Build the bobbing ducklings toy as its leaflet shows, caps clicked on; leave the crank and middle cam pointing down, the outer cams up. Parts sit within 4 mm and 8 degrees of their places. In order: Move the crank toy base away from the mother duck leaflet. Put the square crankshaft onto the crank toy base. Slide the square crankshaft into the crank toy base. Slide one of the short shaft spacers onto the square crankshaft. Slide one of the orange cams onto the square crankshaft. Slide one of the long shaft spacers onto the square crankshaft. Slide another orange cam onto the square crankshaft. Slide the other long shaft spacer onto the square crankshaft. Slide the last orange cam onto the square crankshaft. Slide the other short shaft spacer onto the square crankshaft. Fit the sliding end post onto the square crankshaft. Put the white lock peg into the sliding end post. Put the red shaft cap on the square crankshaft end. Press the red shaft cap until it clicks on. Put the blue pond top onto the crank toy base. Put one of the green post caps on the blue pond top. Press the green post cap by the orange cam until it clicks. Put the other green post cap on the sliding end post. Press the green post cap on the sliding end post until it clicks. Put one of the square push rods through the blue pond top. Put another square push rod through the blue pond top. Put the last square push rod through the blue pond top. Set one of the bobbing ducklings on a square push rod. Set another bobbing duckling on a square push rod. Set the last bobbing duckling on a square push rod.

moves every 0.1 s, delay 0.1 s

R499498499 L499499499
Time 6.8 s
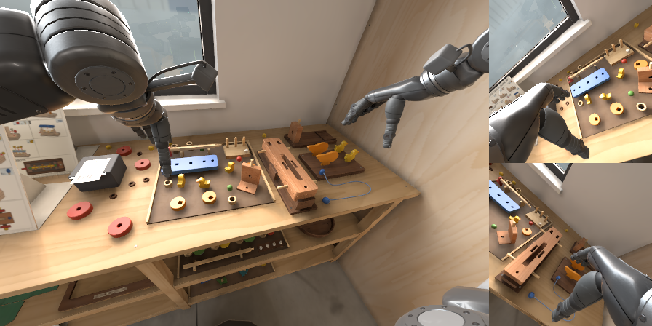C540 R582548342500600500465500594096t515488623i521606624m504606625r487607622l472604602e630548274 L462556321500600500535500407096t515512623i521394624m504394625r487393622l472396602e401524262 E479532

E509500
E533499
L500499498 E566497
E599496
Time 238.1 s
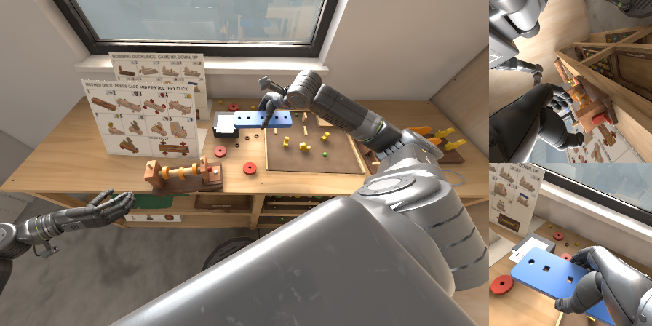C556 R514605370466594498495501600074t515503625i521593625m504593625r487592622l472598606e599586316 L405622299526531592405490530059t515490624i522416625m504416625r488415622l473414609e386597189 E473555

R451486473499497500500r500495500
R451488473
R450489471500497500500
R450492471
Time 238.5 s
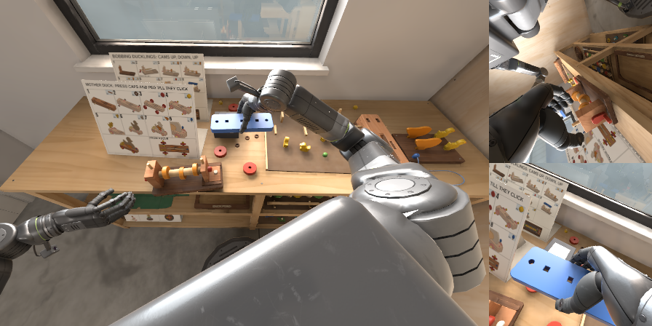C556 R494600358466594496492501600074t515503625i521592625m504593625r487592622l472598606e579593324 L405623299526531592405490530059t515490624i522416625m504416625r488415622l473414609e386597189 E473555

R451494472500498500500e448506515
R450496471499498501500
R451497472499497500500
R452501472
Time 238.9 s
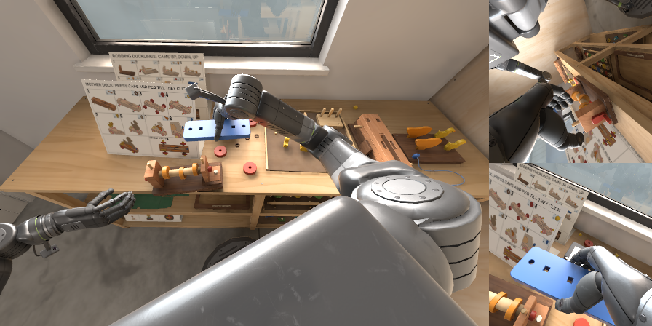C556 R474598347466594495489501599074t515503625i521592625m504593625r487592622l472598606e557595329 L405622299526531592405490530059t515490624i522416625m504416625r488415622l473414609e386597189 E473555

R451504472500498500500
R453510472500498501500
R456514475e460505492
R463519478e468505490
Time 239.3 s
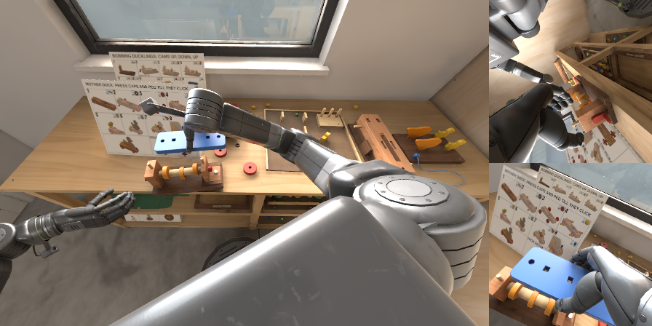C556 R454601335467594494486501599074t515503625i521592625m504593625r487592622l472598606e538597327 L405622299526531592405490530059t515490624i522416625m504416625r488415622l473414609e387597189 E473555

R471520482e477504492
R481517488e487500496
R489512493e494496501
R496505497e498495502
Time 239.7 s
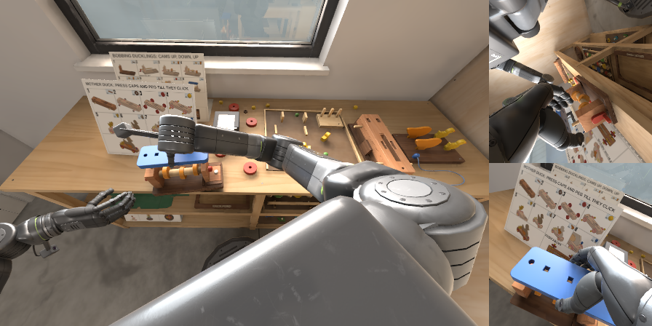C556 R443609329466594494486501599074t515503625i521592625m504593625r487592622l472598606e532598325 L405622299526531592405490530059t515490624i522416625m504416625r488415622l473414609e387596189 E473555

R500502499
hold
hold
hold
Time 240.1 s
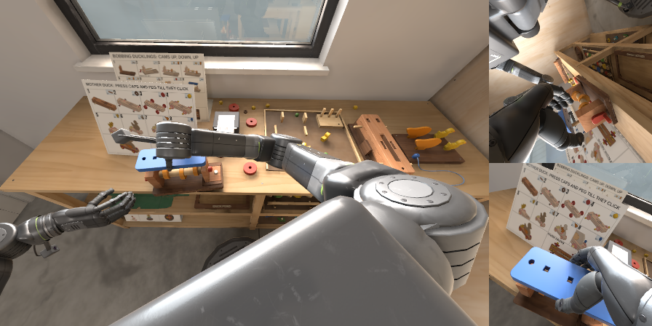C556 R442610329466594494486501599074t515503625i521592625m504593625r487592622l472598606e532597325 L405623299526531592405490530059t515490624i522416625m504416625r488415622l473414609e387597189 E473555

hold
R503498500
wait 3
R502500499
R502502499
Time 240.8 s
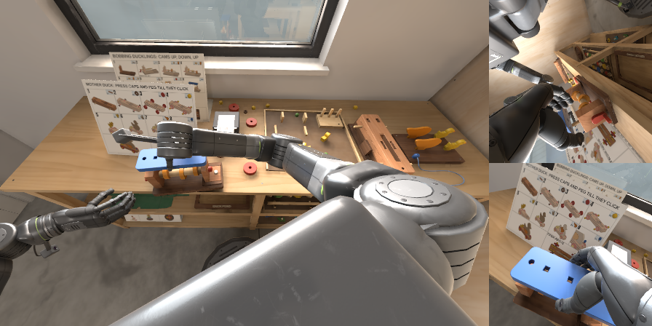C556 R442610328466594494486501599074t515503625i521592625m504593625r487592622l472598606e532598325 L405623299526531592405490530059t515490624i522416625m504416625r488415622l473414609e387597189 E473555

R502505499500500499500
R502506499
R502508499
R502511499
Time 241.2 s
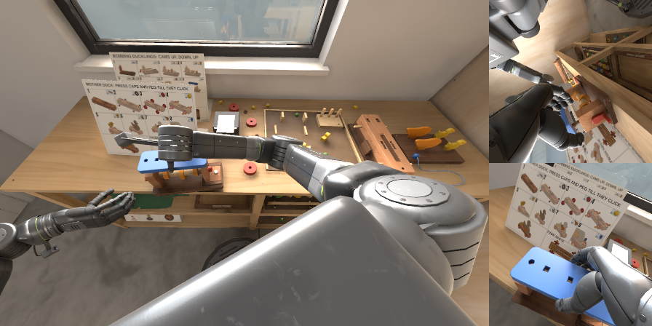C556 R443613328467594494486501599074t515503625i521592625m504593625r487592622l472598606e533598325 L405623299526531592405490530059t515490624i522416625m504416625r488415622l473414609e387597189 E473555

R502513500
R501512500
R501509500
R502505500
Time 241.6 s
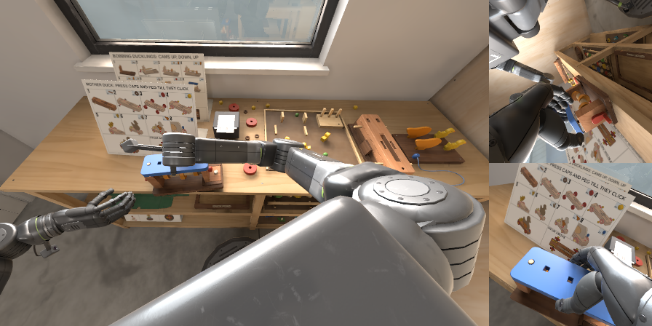C556 R443618328467594494486502599074t515503625i521592625m504593625r487593622l472598606e535601323 L405623299526531592405490530059t515490624i522416625m504416625r488415622l473414609e387597189 E473555

hold
hold
R501499500
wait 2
R501500500t500516500i500492501m501495500r500497500
Rt500499500i500499500m500499500r500499500
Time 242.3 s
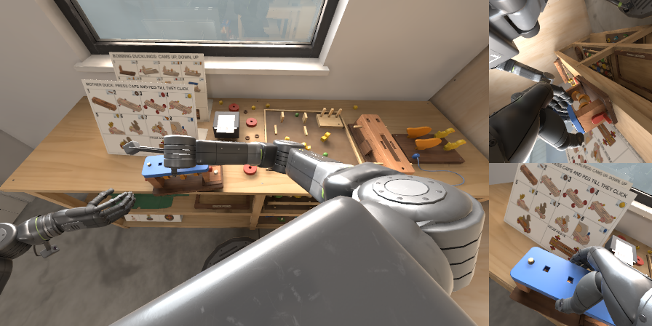C556 R443619328467594494486501599074t515503625i521592625m504593625r487593622l472598606e535601323 L405623299526531592405490530059t515490624i522416625m504416625r488415622l473414609e387597189 E473555

R501500500i500501500m500501500r500501500l500501500
R501500500t500499500i500502500m500502500r500502500l500502499
Rt500499500i500502500m500503500r500503500l500502499
R502498500t500498500i500503500m500503500r500503500l500503498
R501493500t500492500i500506500m500507500r500507500l499505497
